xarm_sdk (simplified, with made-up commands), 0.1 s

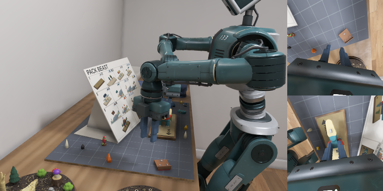R 326 116 95, 0 0 -100, 100 1 0, 17. L 358 411 110, 0 -1 -100, -83 56 0, 30. Base. Camera 284 1174 461, 12 -95 -28, -99 -15 7
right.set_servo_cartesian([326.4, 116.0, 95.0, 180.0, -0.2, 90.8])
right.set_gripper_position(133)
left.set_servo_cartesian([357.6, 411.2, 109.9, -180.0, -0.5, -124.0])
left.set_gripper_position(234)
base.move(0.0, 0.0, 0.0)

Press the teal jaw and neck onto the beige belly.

right.set_servo_cartesian([326.4, 116.0, 91.0, 180.0, -0.2, 90.8])
right.set_gripper_position(0)
left.set_servo_cartesian([357.7, 411.2, 109.9, -180.0, -0.5, -124.0])
